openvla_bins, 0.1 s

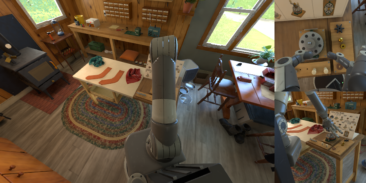R 262 -58 1020, 20 29 94, 87 39 -30, 40, tips 0 -32 158, 30 125 157, 0 31 160, -30 124 157. Base. Camera 895, 0 -61 -79

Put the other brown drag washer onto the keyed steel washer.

134 143 124 127 132 133 67 128 128 128 128 128 128 128 128 128 128 128 128 128 128 128
